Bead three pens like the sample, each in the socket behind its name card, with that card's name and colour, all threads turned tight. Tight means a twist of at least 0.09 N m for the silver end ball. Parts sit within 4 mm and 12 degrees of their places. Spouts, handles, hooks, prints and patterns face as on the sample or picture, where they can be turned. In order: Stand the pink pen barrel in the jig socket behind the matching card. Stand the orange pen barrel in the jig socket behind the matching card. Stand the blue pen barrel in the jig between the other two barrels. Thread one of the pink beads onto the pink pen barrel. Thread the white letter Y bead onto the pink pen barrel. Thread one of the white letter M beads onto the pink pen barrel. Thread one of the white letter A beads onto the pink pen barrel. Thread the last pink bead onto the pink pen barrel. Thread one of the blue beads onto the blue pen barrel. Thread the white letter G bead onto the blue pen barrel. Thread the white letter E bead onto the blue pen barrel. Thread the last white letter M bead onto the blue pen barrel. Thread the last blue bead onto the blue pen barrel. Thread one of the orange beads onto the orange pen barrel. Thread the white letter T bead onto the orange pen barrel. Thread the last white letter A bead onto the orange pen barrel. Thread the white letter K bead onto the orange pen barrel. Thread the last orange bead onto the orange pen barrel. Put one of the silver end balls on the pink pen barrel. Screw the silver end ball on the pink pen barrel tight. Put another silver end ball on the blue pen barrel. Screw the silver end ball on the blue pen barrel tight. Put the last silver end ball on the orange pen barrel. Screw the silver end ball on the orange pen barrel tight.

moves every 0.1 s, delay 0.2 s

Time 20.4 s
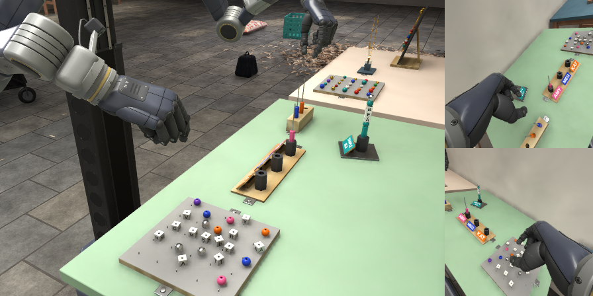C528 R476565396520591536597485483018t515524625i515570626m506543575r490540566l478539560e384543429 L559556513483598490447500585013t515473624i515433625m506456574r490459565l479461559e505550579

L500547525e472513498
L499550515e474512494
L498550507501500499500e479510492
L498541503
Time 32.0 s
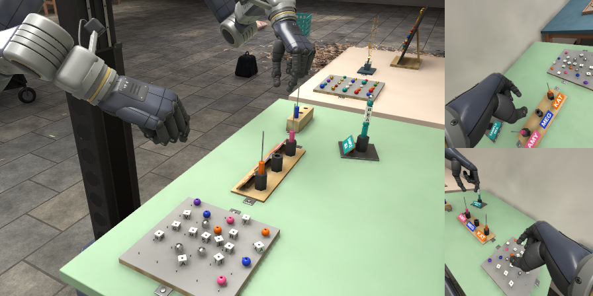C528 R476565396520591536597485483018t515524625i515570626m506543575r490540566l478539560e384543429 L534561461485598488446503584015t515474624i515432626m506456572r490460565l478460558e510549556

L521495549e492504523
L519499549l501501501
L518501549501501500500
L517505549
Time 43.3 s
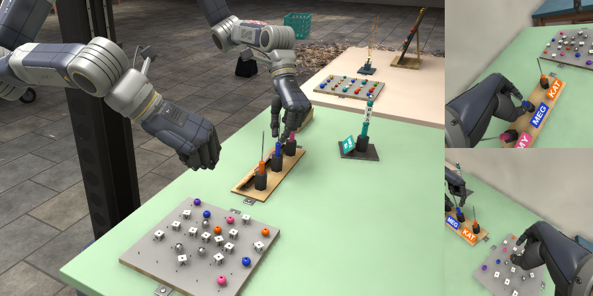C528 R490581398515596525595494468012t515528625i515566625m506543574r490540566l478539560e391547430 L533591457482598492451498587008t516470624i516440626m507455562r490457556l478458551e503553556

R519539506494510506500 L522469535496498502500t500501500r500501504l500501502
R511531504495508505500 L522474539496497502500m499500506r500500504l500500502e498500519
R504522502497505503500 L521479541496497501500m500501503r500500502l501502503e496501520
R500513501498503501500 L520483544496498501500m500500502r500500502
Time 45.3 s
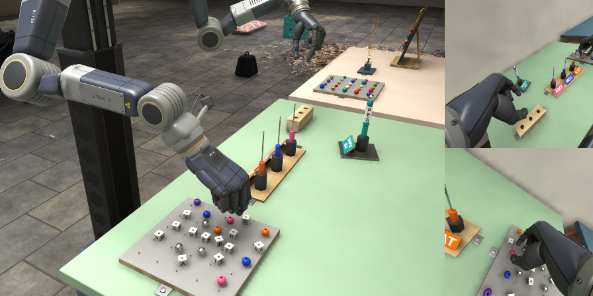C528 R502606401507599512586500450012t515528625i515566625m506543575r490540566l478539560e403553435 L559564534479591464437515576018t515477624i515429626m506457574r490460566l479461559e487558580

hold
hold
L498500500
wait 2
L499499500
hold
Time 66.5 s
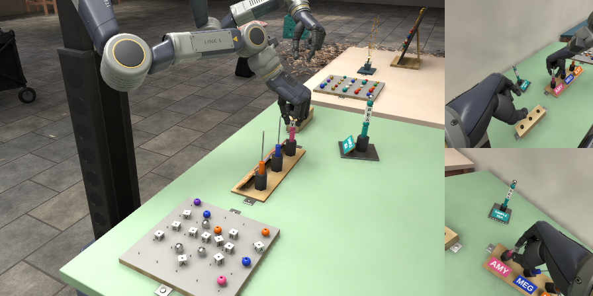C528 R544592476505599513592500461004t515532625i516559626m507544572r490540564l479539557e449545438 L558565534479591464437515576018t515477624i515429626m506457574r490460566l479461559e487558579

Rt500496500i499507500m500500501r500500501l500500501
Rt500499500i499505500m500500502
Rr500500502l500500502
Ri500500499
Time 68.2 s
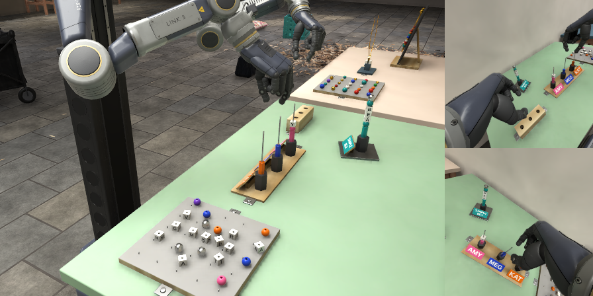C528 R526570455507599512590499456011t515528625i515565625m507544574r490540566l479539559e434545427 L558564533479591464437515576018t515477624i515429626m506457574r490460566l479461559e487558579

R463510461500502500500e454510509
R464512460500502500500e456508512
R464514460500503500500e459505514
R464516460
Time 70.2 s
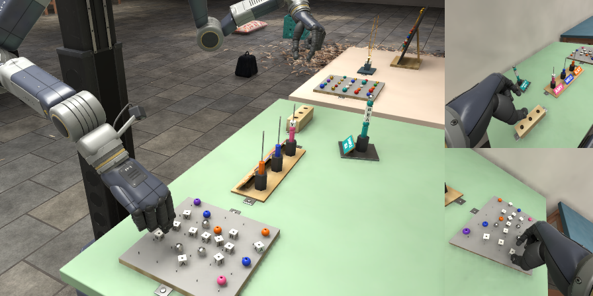C528 R469606389508599511583500444011t515528625i515565625m507544574r490540566l479539559e379547440 L558564533479591464437515576018t515477624i515429626m506457574r490460566l479461559e487558579

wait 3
R500499502
hold
hold
R499500500
hold
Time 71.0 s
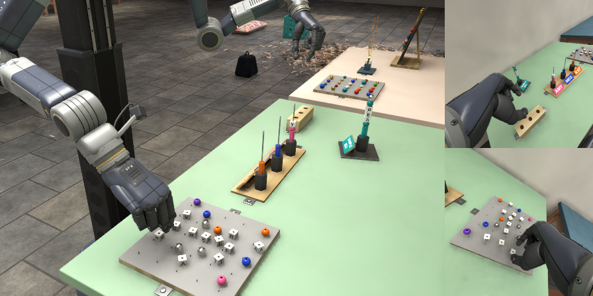C528 R469606389508599511583500444011t515528625i515565625m507544574r490540566l479539559e379547441 L558564533479591464437515576018t515477624i515429626m506457574r490460566l479461559e487558579

R499502500
R499506500
R500510501
R500511501500501500500
R500509501
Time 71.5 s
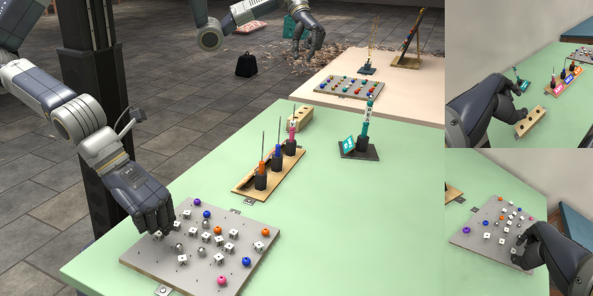C528 R469608389508599511583500444011t515528625i515565625m507544574r490540566l479539559e379547441 L558564533479591464437515576018t515477624i515429626m506457574r490460566l479461559e487558579

R499506501
R499503501
hold
hold
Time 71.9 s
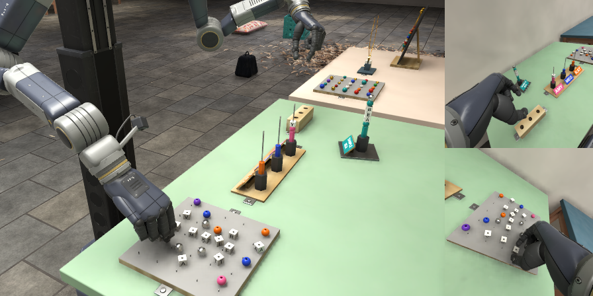C528 R469612389508599511582500443011t515528625i515565625m507544574r490540566l479539559e380548442 L558564533479591464437515576018t515477624i515429626m506457574r490460566l479461559e487558579

hold
Rt500506500i500496501
hold
Rt500505500i500495500
Rt500505500i501493500
Rt500505500i501493500
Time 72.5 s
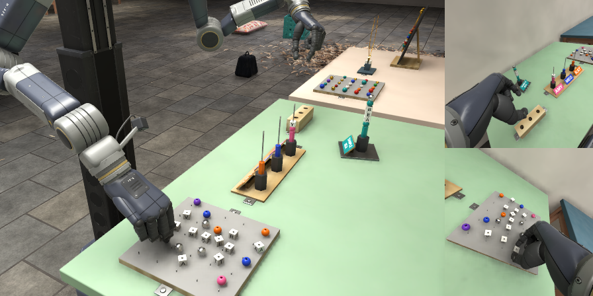C528 R469612389508599511582500443006t515532625i515563626m507544574r490540566l479539559e380549442 L558564533479591464437515576018t515477624i515429626m506457574r490460566l479461559e487558579

Rt500502499i500497499m500500499
Rm500500498r500500499l500500499
Rr500500498
Rm500500498l500500498
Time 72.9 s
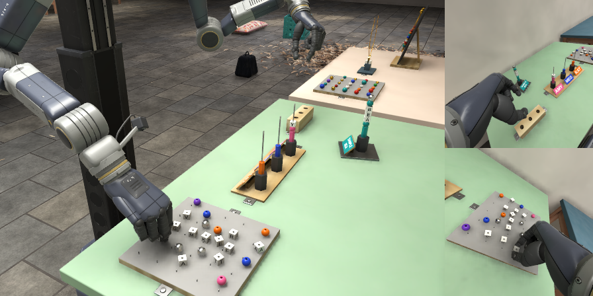C528 R469612389508599511582500443003t515534625i515559627m507544574r490540566l479539559e380549442 L558564533479591464437515576018t515477624i515429626m506457574r490460566l479461559e487558579

hold
hold
R500496500
R500491500
R500483502500499500500
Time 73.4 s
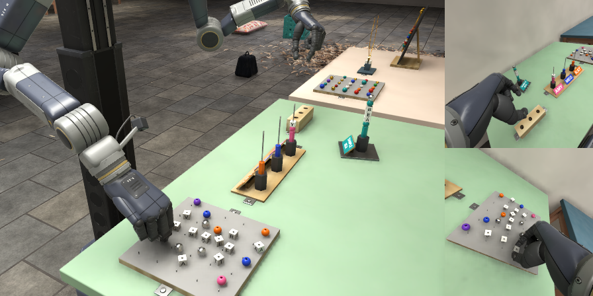C528 R469612389508599511582500443003t515534624i516560626m507544572r490540564l478539557e380549442 L558564533479591464437515576018t515477624i515429626m506457574r490460566l479461559e487558579

R502476504
R508466510500498500500e496493493
R515460517500497500500
R521461525500497500500
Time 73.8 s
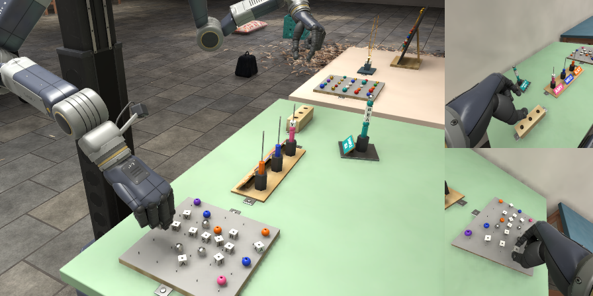C528 R470604390508599511583500444003t515534624i516560626m507544572r490540564l478539557e379548441 L558564533479591464437515576018t515477624i515429626m506457574r490460566l479461559e487558579

R526466531500497500500
R530471534500497500500
R531475535500497500500
R532479537500497500500e523504488
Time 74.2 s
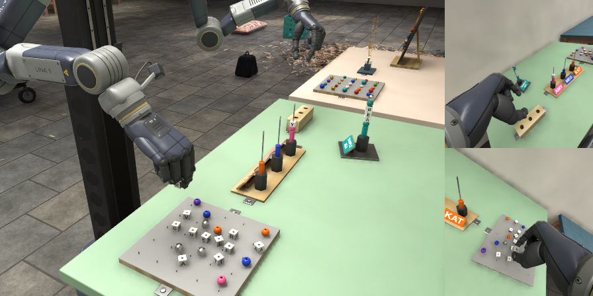C528 R480588401507599511585500448003t515534624i516560626m507544572r490540564l478539557e381547438 L558565533479591464437515576018t515477624i515429626m506457574r490460566l479461559e487558579

R533482538501497500500e526504487
R534485538501497500500e531504488
R534487539500497500500e533503489
R534489539500497499500e535502489
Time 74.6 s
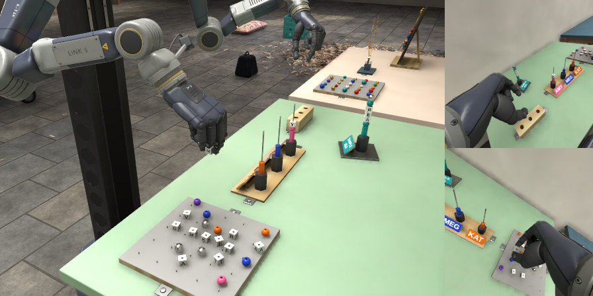C528 R494579417506599513588500452003t515534624i516560626m507544572r490540564l478539557e391549433 L558564533479591464437515576018t515477624i515429626m506457574r490460566l479461559e487558579

R534491539500497499500e538500489
R534492539500497500500e541498489
R534493540500497500500e543495491
R535495540500497499500e544493494
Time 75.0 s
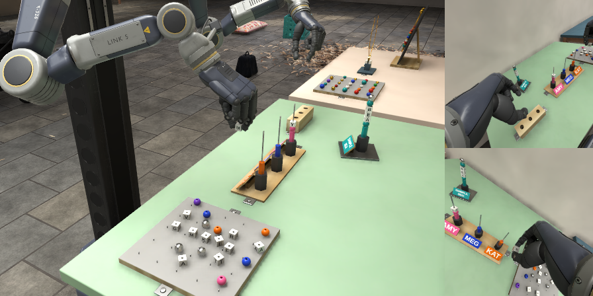C528 R509575434506599513590500456003t515534624i516560626m507544572r490540564l478539557e406549429 L558565533479591464437515576018t515477624i515429626m506457574r490460566l479461559e487558579

R535497540500497499500e545492497
R534498540500497499500e546491500
R534499541500497499500e546489504
R534501540500497499500e545488508
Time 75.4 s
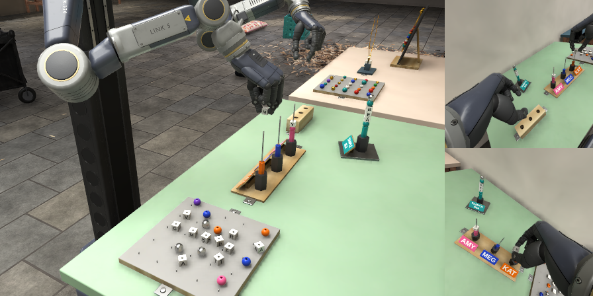C528 R524573451505599513591500460003t515534624i516560626m507544572r490540564l478539557e425547426 L558565533479591464437515576018t515477624i515429626m506457574r490460566l479461559e487558579

R532502537500497499500
R525503530
R517502521500498500500
R509501511
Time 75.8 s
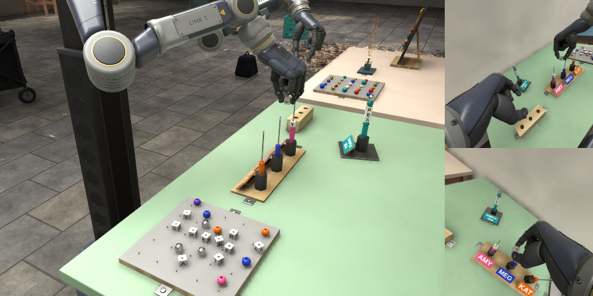C528 R539574468505599513593500463003t515534624i516560626m507544572r490540564l478539557e444542429 L558565534479591464437515576018t515477624i515429626m506457574r490460566l479461559e487558579

R503501505
hold
hold
hold
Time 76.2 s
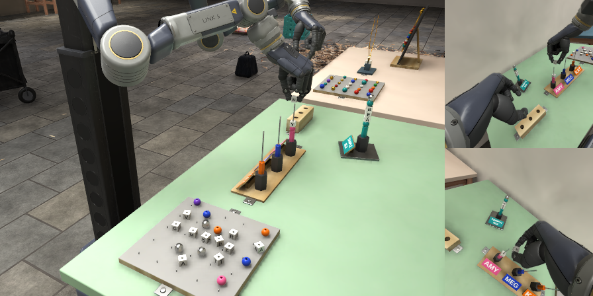C528 R543575473504599513594500465003t515534624i516560626m507544572r490540564l478539557e451540432 L558565534479591464437515576018t515477624i515429626m506457574r490460566l479461559e487558579

R499499500
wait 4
R498499499
hold
R498500499
R498500499
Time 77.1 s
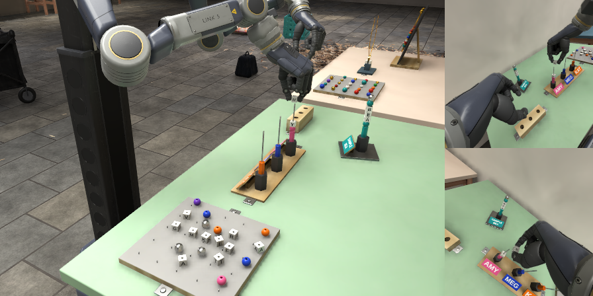C528 R543574473505599513594500465003t515534624i516560626m507544572r490540564l478539557e451540432 L558565534479591464437515576018t515477624i515429626m506457574r490460566l479461559e487558579

hold
hold
R500500504500502500500
R502501508500504499500
R502502508500503499500
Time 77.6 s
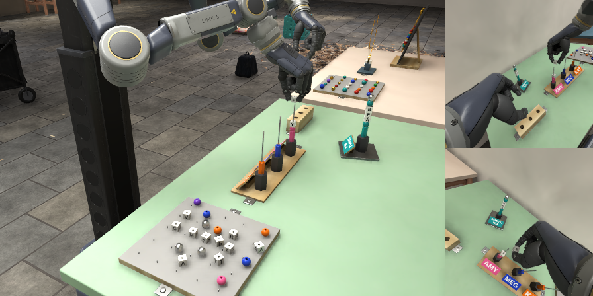C528 R543575473505599513593500464003t515534624i516560626m507544572r490540564l478539557e451540433 L558565534479591464437515576018t515477624i515429626m506457574r490460566l479461559e487558579

R501503505500502500500
R500504502
R499505500
R498506500
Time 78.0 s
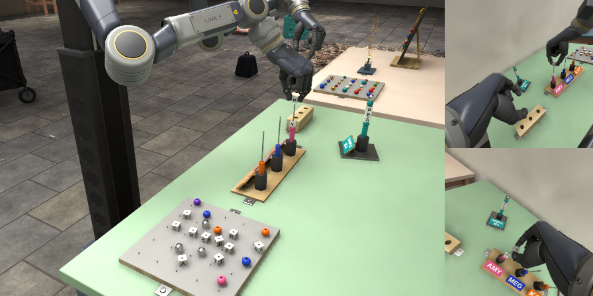C528 R544576475505599513592500461003t515534624i516560626m507544572r490540564l478539557e453540435 L558565534479591464437515576018t515477624i515429626m506457574r490460566l479461559e487558579

R498507500
R498510500
R499512499e498501500
R499513499e498501500
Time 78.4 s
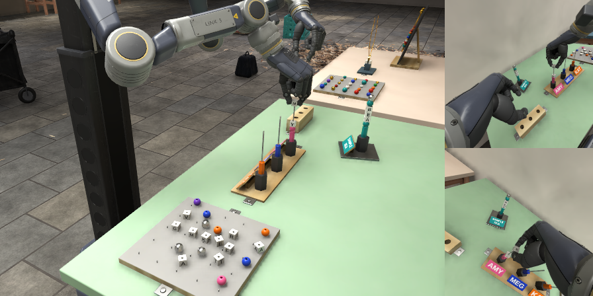C528 R544579476505599513592500460003t515534624i516560626m507544572r490540564l478539557e452541435 L558565534479591464437515576018t515477624i515429626m506457574r490460566l479461559e487558579

R499513500e498502501
R498513500
R498512500
R499509500
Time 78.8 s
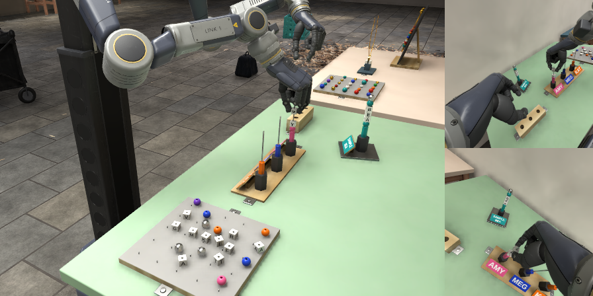C528 R544584476505599513592500460003t515534624i516560626m507544572r490540564l478539557e451542436 L558565534479591464437515576018t515477624i515429626m506457574r490460566l479461559e487558579

R499506500
hold
hold
hold
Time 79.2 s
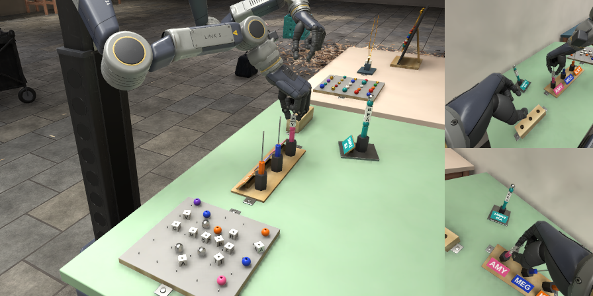C528 R544589476505599513592500460003t515534624i516560626m507544572r490540564l478539557e450543437 L558565534479591464437515576018t515477624i515429626m506457574r490460566l479461559e487558579

Rt501501500i500499500
Rt500501500i500499500
Rt500498500i500501500
Rt500497500i500503500
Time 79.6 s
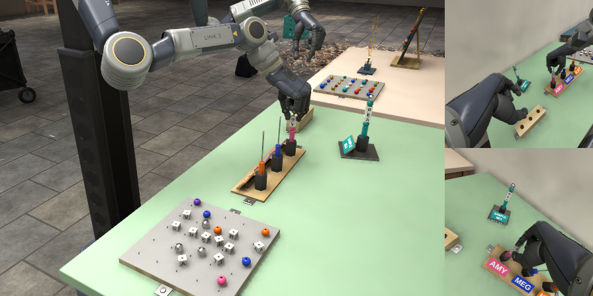C528 R544589476505599513592500460004t515533625i515560626m507544572r490540564l478539557e450544437 L558565534479591464437515576018t515477624i515429626m506457574r490460566l479461559e487558579

Rt500496500i500504500
Rt500496500i499505500m500500501r500500501l500500501
hold
Rm500500502r500500502l501500502
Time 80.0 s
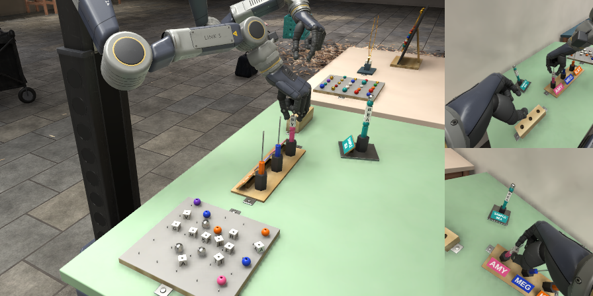C528 R544589476505599513592500460009t515529625i515564626m507544572r490540564l478539558e450544437 L558565534479591464437515576018t515477624i515429626m506457574r490460566l479461559e487558579

hold
hold
R499496500m499500501
R498489500
R496480496500499500500
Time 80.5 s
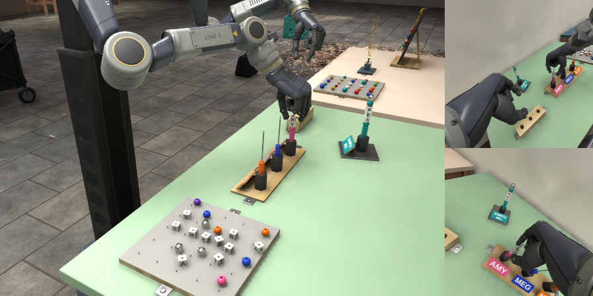C528 R544589476505599513592500460012t515528625i515566626m507544574r491540566l479539559e450544437 L558565534479591464437515576018t515477624i515429626m506457574r490460566l479461559e487558579

R492473488500498500500
R486473478500496500500e487496482
R478479466500494500500e475499477
R473486458500493500500e465502478
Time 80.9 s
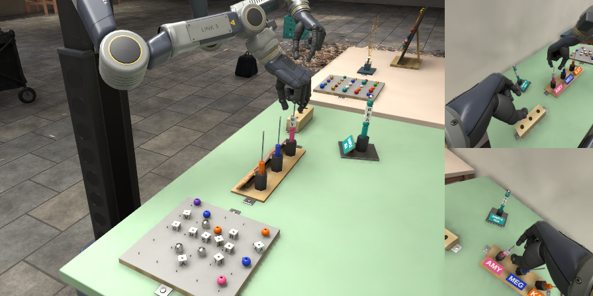C528 R542580472505599513593500462012t515528625i515566626m506544575r491540566l479539559e449542434 L558565534479591464437515576018t515477624i515429626m506457574r490460566l479461559e487558579

R471491456500493500500e461503481
R471494456500493500500e461501484
R472497457500493500500e462500487
R472499456500493501500
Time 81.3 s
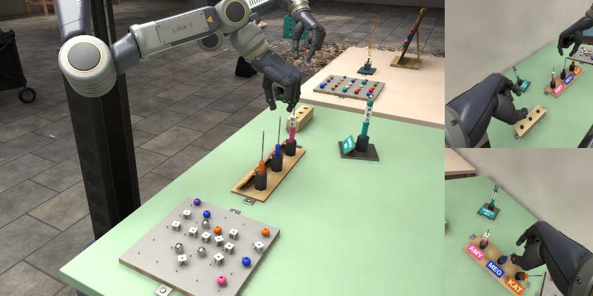C528 R531574454504599513596499472012t515528625i515566626m506544575r491540566l479539559e435543425 L558565533479591464437515576018t515477624i515429626m506457574r490460566l479461559e487558579

R472500456500493501500
R471501456500493500500
R471502456500493500500e469494493
R471503456500493500500e473492492
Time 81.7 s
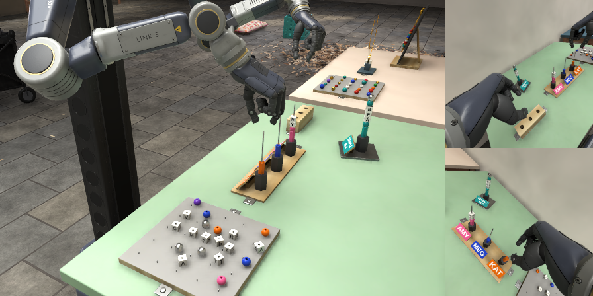C528 R520574435503599514598500482012t515528625i515566626m506544575r491540566l479539559e419543420 L558565533479591464437515576018t515477624i515429626m506457574r490460566l479461559e487558579

R472504456500493500500e476492494
R472506456500493500500e480493496
R472508456500493501500e484492496
R472509457500493501500e488493496
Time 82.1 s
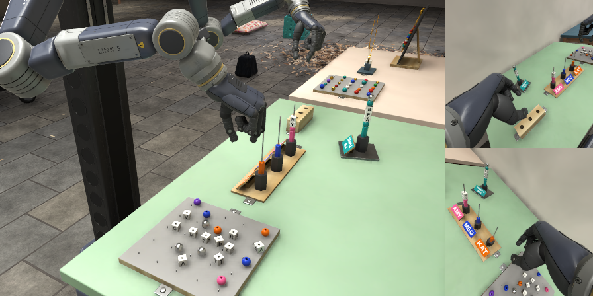C528 R508576416502599514600499492012t515528625i515566626m506544575r491540566l479539559e406541418 L558564533479591464437515576018t515477624i515429626m506457574r490460566l479461559e487558579

R473511458500493500500e491493496
R473513458499493500500e494493495
R473516459499493500500e498493494
R475520460500493500500
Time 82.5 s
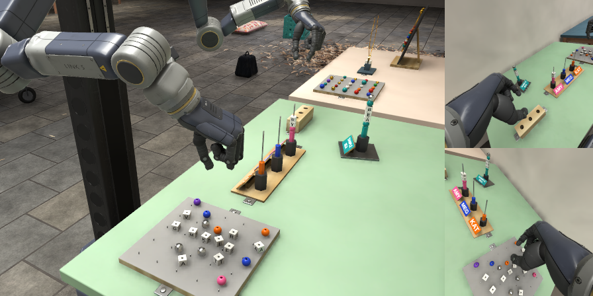C528 R496580397500599515600500503012t515528625i515566626m506544575r491540566l479539559e400538417 L558564533479591464437515576018t515477624i515429626m506457574r490460566l479461559e487558579

R476525463500493500500
R479530467499493500500
R482536474499493500500
R488536483499494500500
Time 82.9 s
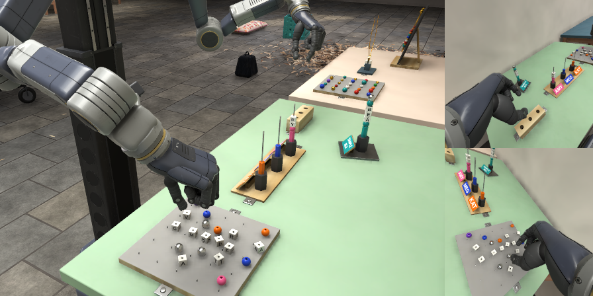C528 R484592378498599514599500514012t515528625i515566626m506544575r491540566l479539559e402535414 L558564533479591464437515576018t515477624i515429626m506457574r490460566l479461559e487558579

R493530492499496500500
R497520497
R499510500500499500500
R499503501
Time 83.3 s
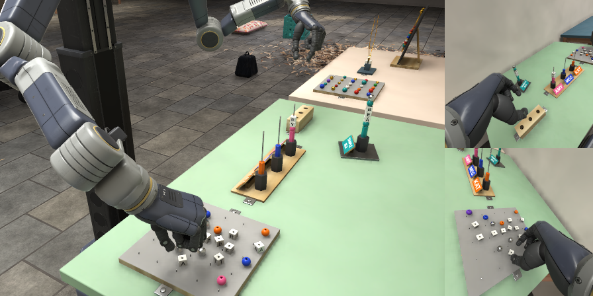C528 R481605373498599514598500520012t515528625i515566626m506544575r491540566l479539559e409535413 L558564533479591464437515576018t515477624i515429626m506457574r490460566l479461559e487558579

hold
R499500501
hold
hold
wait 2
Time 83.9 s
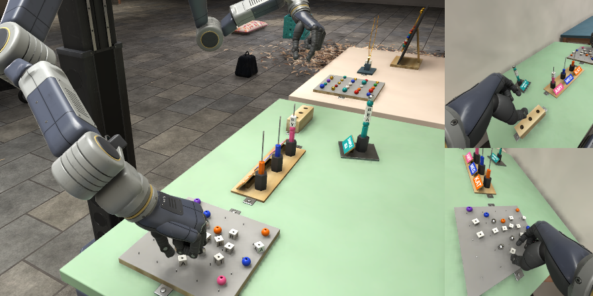C528 R481606373497599514598500521012t515528625i515566626m506544575r491540566l479539559e410535413 L558564533479591464437515576018t515477624i515429626m506457574r490460566l479461559e487558579

hold
R500499502
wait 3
R500503501499499500500
R500508502499498500500
R500510502
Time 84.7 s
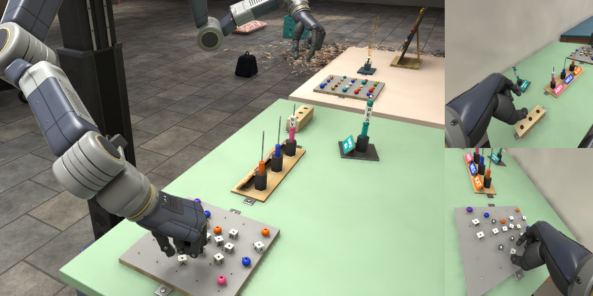C528 R481606373497599514598500521012t515528625i515566626m506544575r491540566l479539559e410536413 L558564533479591464437515576018t515477624i515429626m506457574r490460566l479461559e487558579

R500509501
R500507501
R499504500500500500500
R499501500
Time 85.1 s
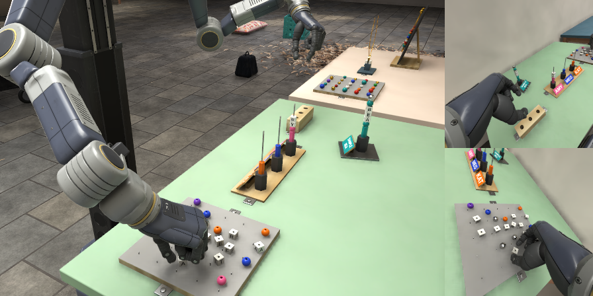C528 R482610373497599513597500523012t515528625i515566626m506544575r491540566l479539559e413536413 L558564533479591464437515576018t515477624i515429626m506457574r490460566l479461559e487558579

hold
hold
Rt500506500i501492500
hold
Rt500506500i501492499
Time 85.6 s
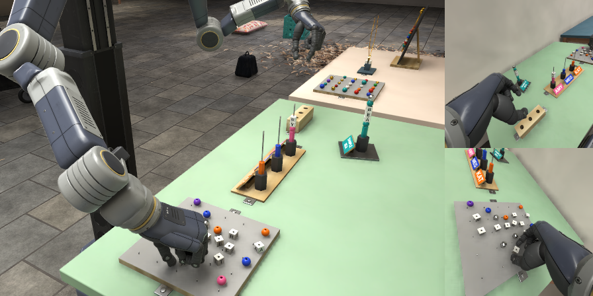C528 R482612373497599513597500523012t515528625i515566626m506544575r491540566l479539559e414536413 L558564533479591464437515576018t515477624i515429626m506457574r490460566l479461559e487558579

Rt500505500i501492500
Rt501502499i501495499m500500499
Rm500500498r500500499l500500499
Ri500497498r500500498l500500498
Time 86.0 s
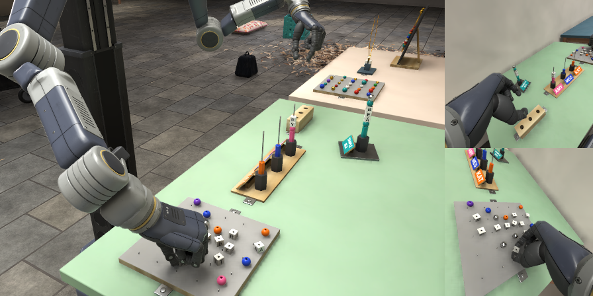C528 R482612373497599513597500523003t515533625i516558627m506544574r491540566l479539559e414536413 L558564533479591464437515576018t515477624i515429626m506457574r490460566l479461559e487558579

Rt500503499m500500498
hold
hold
R499496501
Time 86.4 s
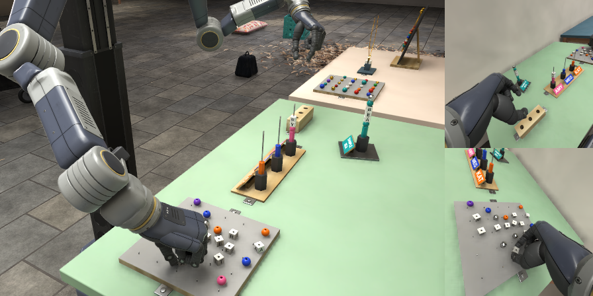C528 R482612373497599513597500523004t515532625i516557626m506544572r491540564l479539558e414536413 L558564533479591464437515576018t515477624i515429626m506457574r490460566l479461559e487558579

R499491501e495496497
R500483502500501500500
R501474504500503500500
R504464510500504500500
